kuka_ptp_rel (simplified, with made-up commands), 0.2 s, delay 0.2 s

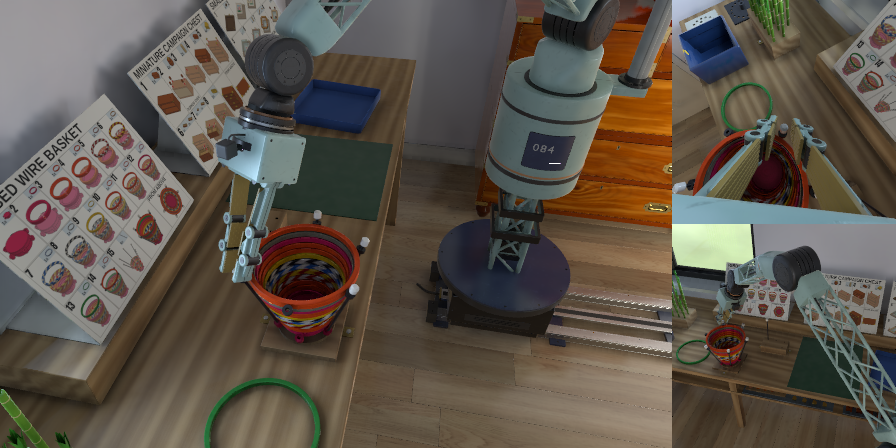R joints 38 51 73 18 30 -14, 925 -635 216, 44 -15 -88, -57 -81 -15, 27. Torso joints 162. Base. Camera 1506 -341 859, -74 -15 -66, -20 98 0

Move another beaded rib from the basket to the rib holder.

PTP_REL {A1 0.01, A2 0.05, A3 -0.04, A4 0.00, A5 0.01, A6 -0.01}
GRIP(0.4)
